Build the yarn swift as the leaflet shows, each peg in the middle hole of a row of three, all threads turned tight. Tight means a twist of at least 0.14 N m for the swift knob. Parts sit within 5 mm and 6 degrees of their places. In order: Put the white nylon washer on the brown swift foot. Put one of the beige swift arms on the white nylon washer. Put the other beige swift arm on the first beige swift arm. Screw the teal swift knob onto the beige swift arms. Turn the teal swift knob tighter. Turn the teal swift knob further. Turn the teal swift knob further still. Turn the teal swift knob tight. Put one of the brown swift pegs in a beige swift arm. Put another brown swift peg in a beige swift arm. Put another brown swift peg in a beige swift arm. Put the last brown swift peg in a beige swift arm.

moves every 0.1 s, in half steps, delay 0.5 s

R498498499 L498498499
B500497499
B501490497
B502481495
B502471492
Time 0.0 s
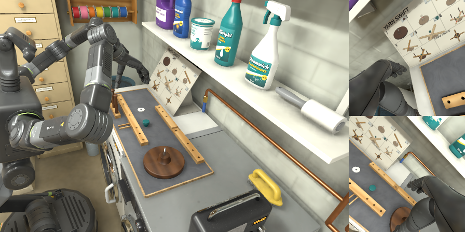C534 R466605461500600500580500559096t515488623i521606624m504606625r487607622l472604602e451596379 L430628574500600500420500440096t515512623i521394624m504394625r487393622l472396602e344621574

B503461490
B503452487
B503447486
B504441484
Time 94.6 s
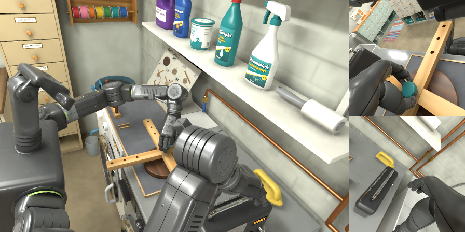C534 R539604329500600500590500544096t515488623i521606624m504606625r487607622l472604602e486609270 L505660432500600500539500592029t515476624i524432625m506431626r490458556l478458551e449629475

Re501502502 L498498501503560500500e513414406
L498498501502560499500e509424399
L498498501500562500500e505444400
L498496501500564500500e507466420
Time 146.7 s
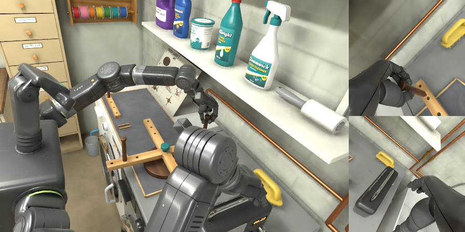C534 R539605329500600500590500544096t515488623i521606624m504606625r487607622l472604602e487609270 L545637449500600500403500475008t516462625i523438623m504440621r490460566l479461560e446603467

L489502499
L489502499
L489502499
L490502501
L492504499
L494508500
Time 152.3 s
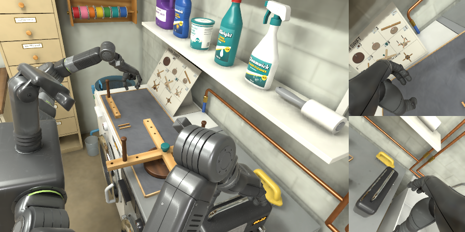C534 R539604329500600500590500544096t515488623i521606624m504606625r487607622l472604602e487609270 L453642525500600500413501451037t515479624i524427626m506427625r490460566l479461560e361627504

L409516575500492500500
L419524566500492500500
L433532554501494502500e478524487
Re503502500 L458536534e485524492
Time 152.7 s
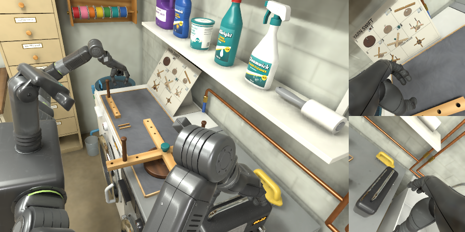C534 R539604329500600500590500544096t515488623i521606624m504606625r487607622l472604602e487609270 L433645542500600500416500446037t515479624i524427626m506427625r490460566l479461560e351634501

L480536517
L495532504
L497534500
L499520498
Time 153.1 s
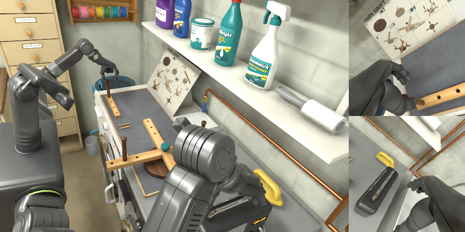C534 R538604329500600500590500544096t515488623i521606624m504606625r487607622l472604602e487609270 L419650554500600500419500442037t515479624i524427626m506427625r490460566l479461560e346639499

hold
hold
hold
hold
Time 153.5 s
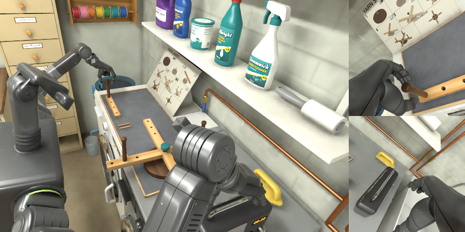C534 R539604329500600500590500544096t515488623i521606624m504606625r487607622l472604602e487609270 L416658556500600500419500442037t515479624i524427626m506427625r490460566l479461560e343642497

L503498497
L505498496
hold
hold
L502496499
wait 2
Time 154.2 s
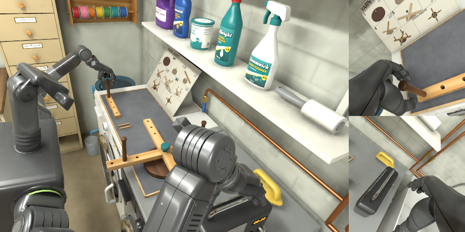C534 R538604329500600500590500544096t515488623i521606624m504606625r487607622l472604602e487609270 L416658556500600500419500442037t515479624i524427626m506427625r490460566l479461560e343643497

Lt500495501i498502501m498503501
Lt499495500i499505499m499505498
Lt499494500i499505499m499505498
Lt500493500i500505499m499505498
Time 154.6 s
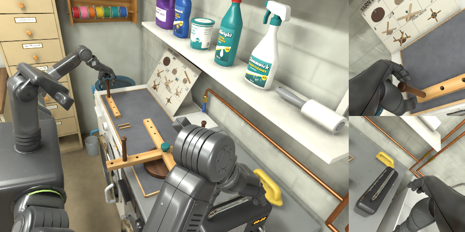C534 R538604329500600500590500544096t515488623i521606624m504606625r487607622l472604602e487609270 L417658556500600500419500442037t515479624i524427626m506427625r490460566l479461560e343642497

Li500505499m499505498
Lt501494500i500505499m500505498
Lt501493500i499505499m500505498
Lt501493499i499505498m500505498
Lt501493499i499505498m500505498
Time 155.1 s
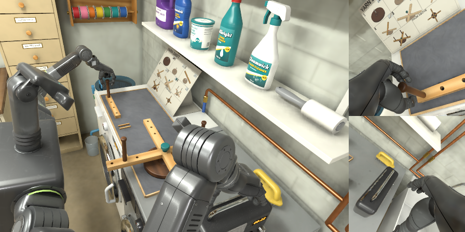C534 R538604329500600500590500544096t515488623i521606624m504606625r487607622l472604602e487609270 L417658556500600500419500442026t515473624i523432625m505432623r490460566l479461560e343642497

Lt501491498i500505498m500505498
Lt500490497i500505498
Lm501504498
Lt499490497
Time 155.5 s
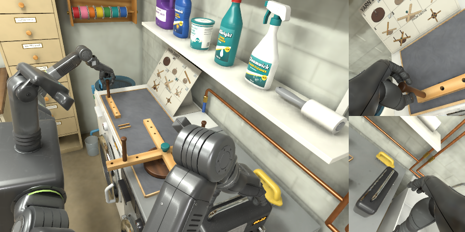C534 R538604329500600500590500544096t515488623i521606624m504606625r487607622l472604602e487609270 L417658556500600500419500442012t516466625i522438624m504439621r490460566l479461560e343642497

L499492498
L500480497m500503498
L505470493
L514468485
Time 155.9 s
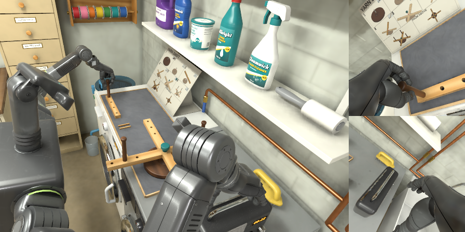C534 R538604329500600500590500544096t515488623i521606624m504606625r487607622l472604602e487609270 L417658556500600500419500442008t517463624i522440623m504441620r490460566l479461560e343642497

L525468470500502500500
L540468452
L552472435500504500500
L565474422500506500500
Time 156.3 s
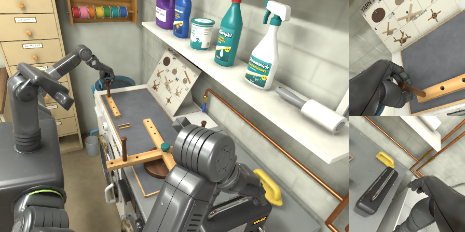C534 R538604329500600500590500544096t515488623i521606624m504606625r487607622l472604602e487609270 L417655555500600500419500442008t516463624i523440623m504440620r490460566l479461560e344642497

L571474414500506500500
L574476411498506501500
L572476413498506501500
L574476414500506500500
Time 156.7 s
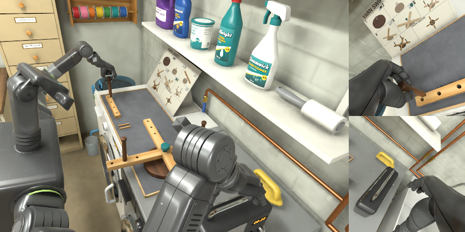C534 R538604329500600500590500544096t515488623i521606624m504606625r487607622l472604602e487609270 L422650549500600500418500442008t516463624i523440623m504440620r490460566l479461560e346639499

L572476413500506500500
L572476413499506498500
L572476413499508498500e549454510
L572476413
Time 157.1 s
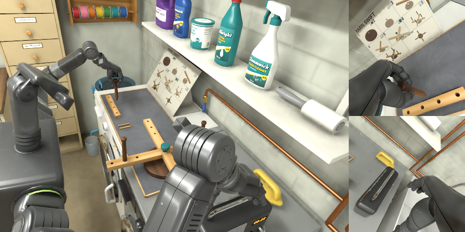C534 R539604329500600500590500544096t515488623i521606624m504606625r487607622l472604602e487609270 L436646533499600500416500446008t516463624i523440623m504440620r490460566l479461560e351634501

L572474413500506500500
L572476413498506501500
L572478413500508500500
L571478414500506500500e573444495
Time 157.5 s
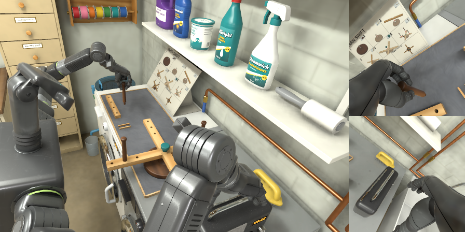C534 R539604329500600500590500544096t515488623i521606624m504606625r487607622l472604602e487610270 L450642516500600500414500449008t516463624i523440623m504440620r490460566l479461560e360627504

L571476414499506498500e574442488
L571476414499506498500e578442482
L568482417500506500500
L562490425500506500500
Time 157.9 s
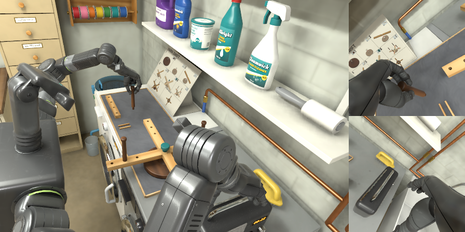C534 R539604329500600500590500544096t515488623i521606624m504606625r487607622l472604602e487610270 L464637499499600500412499453008t516463624i523440623m504440620r490460566l479461560e373616505

L546506443
L523520469
L508522488
L499512498
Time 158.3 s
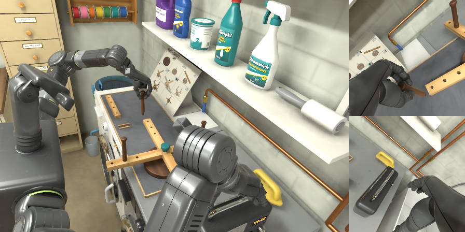C534 R539604329500600500590500544096t515488623i521606624m504606625r487607622l472604602e487610270 L480633480499600500410499457008t516463624i523440623m504440620r490460566l479461560e388605502

hold
hold
L497500500
hold
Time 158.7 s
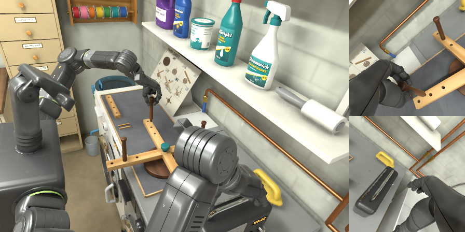C534 R539605329500600500590500544096t515488623i521606624m504606625r487607622l472604602e487610270 L487636472499600500409499459008t516463624i523440623m504440620r490460566l479461560e396603500

L497502497
L498504494
L498506491
L498508491
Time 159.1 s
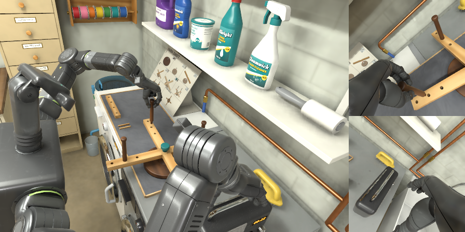C534 R539604329500600500590500544096t515488623i521606624m504606625r487607622l472604602e487610270 L487637472499600500409499459008t516463624i523440623m504440620r490460566l479461560e396603500

L498508494
L497510497
L497510500
L497510500
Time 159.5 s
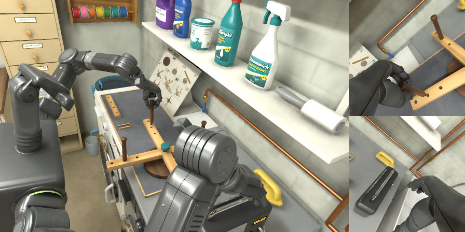C534 R539604329500600500590500544096t515488623i521606624m504606625r487607622l472604602e487610270 L487638471499600500409499459008t516463624i523440623m504440620r490460566l479461560e397604500

L496508501
L496508501
L497510500
L498510501
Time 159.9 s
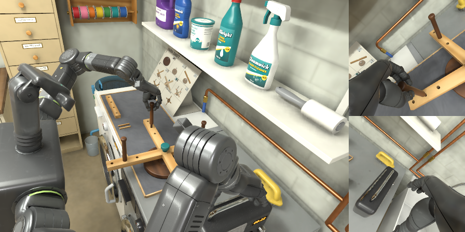C534 R539604329500600500590500544096t515488623i521606624m504606625r487607622l472604602e487610270 L487640470499600500409499459008t516463624i523440623m504440620r490460566l479461560e397604500

L498510501
L497510500e497498500
L497510500
L497508500
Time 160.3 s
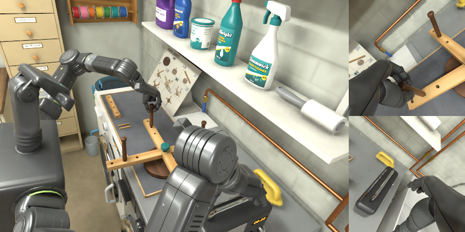C534 R539604329500600500590500544096t515488623i521606624m504606625r487607622l472604602e487610270 L486642470499600500409499459008t516463624i523440623m504440620r490460566l479461560e397605501

hold
hold
hold
hold
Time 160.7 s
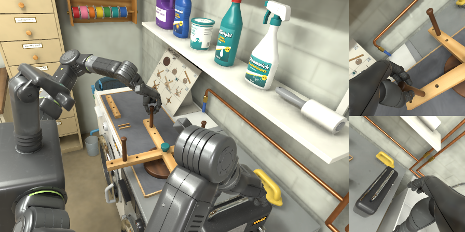C534 R539604329500600500590500544096t515488623i521606624m504606625r487607622l472604602e487610270 L487644470499600500409499459008t516463624i523440623m504440620r490460566l479461560e396605501

hold
L496500501
L493500501
hold
hold
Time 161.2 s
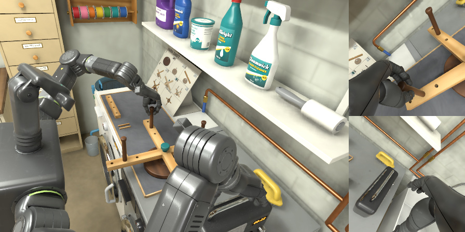C534 R539605329500600500590500544096t515488623i521606624m504606625r487607622l472604602e487610270 L487645470499600500409499459008t516463624i523440623m504440620r490460566l479461560e396606501

hold
Lt500493498i499503499m500503499
L498496501t500498500i500501500m500501500
Lt500501500i500499500m500499500
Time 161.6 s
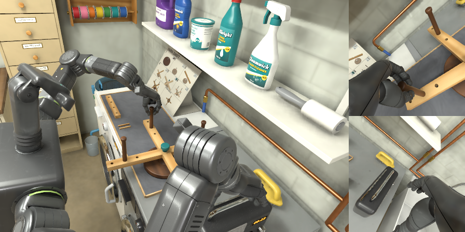C534 R539605329500600500590500544096t515488623i521606624m504606625r487607622l472604602e487610270 L486645471499600500409499459008t516463624i523440623m504440620r490460566l479461560e396606501

L497494500t500501500i500499500
L497492500t500502500i500498500m500498500
L497488500t500502500i500497500m500497500
L497480500t500507500i500493501m500493502
L497472500t499516499i501485502m501485503
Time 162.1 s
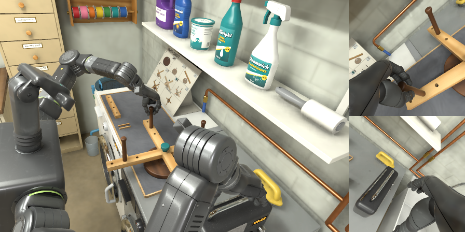C534 R539604329500600500590500544096t515488623i521606624m504606625r487607622l472604602e487610270 L486645471499600500409499459010t516464625i523439623m504439621r490460566l479461560e396606501

L497462500t499520500i501480503m502479504
L496458501t499519500i501481502m502481503
L482456513i500490500
L464460529i500498499m501497500
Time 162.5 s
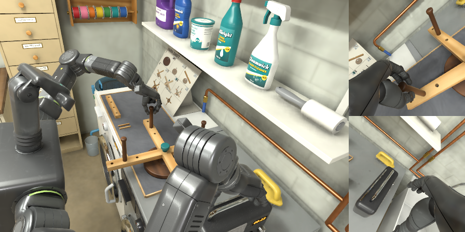C534 R539604329500600500590500544096t515488623i521606624m504606625r487607622l472604602e487610270 L486643471499600500409499459017t516467625i523435623m504435621r490460566l479461560e396605501

L439466548i500502500m501501500e435512511
L419470563i500502500m500503500
L407476573500498500500
L406476575
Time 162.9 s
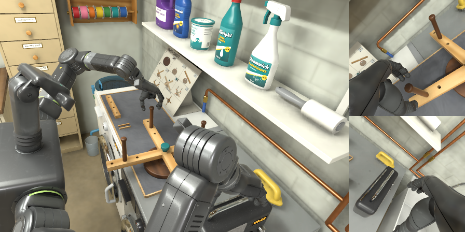C534 R539605329500600500590500544096t515488623i521606624m504606625r487607622l472604602e487610270 L484635472499600500409499459062t515490625i524413626m506412625r490460566l479461560e395603500

L409478572500496500500m500501500
L415480567
L430484554
L449488539
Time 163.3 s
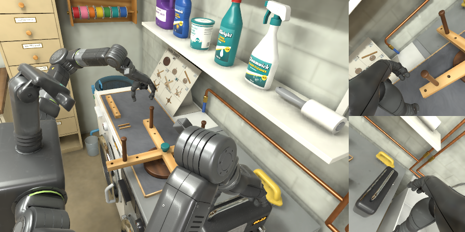C534 R539604329500600500590500544096t515488623i521606624m504606625r487607622l472604602e487610270 L472630482499600500409500458061t515491625i524416625m506415625r490460566l479461560e381608503

L472492522
hold
hold
hold
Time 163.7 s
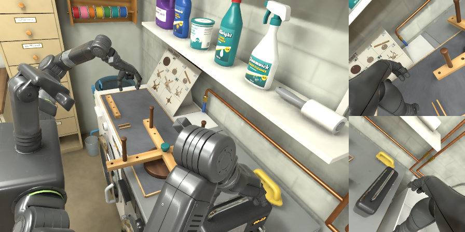C534 R539604329500600500590500544096t515488623i521606624m504606625r487607622l472604602e487610270 L456627495500600500410500457060t515491625i524416625m506416625r490460566l479461560e368617504

L499498498
hold
hold
hold
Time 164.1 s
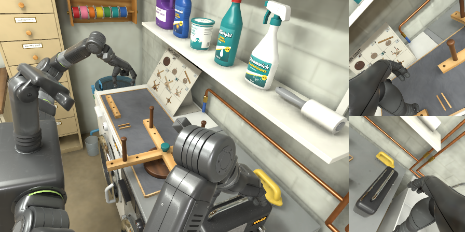C534 R539604329500600500590500544096t515488623i521606624m504606625r487607622l472604602e487610270 L452626498500600500410500457060t515491625i524416625m506416625r490460566l479461560e365619504

hold
hold
hold
hold
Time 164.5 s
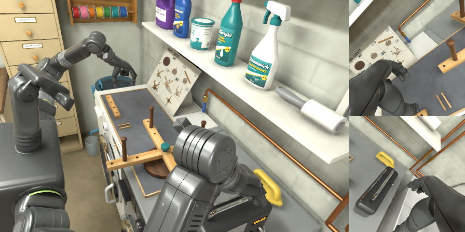C534 R539604329500600500590500544096t515488623i521606624m504606625r487607622l472604602e487610270 L452626498499600500410500457060t515491625i524416625m506416625r490460566l479461560e365619504

hold
hold
hold
hold
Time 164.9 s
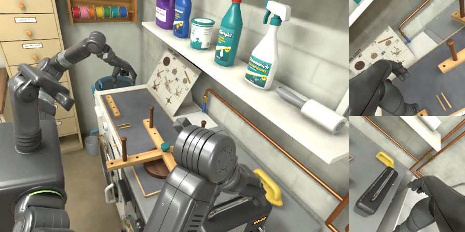C534 R539604329500600500590500544096t515488623i521606624m504606625r487607622l472604602e487610270 L452626498499600500410500457060t515491625i524416625m506416625r490460566l479461560e365619504

done
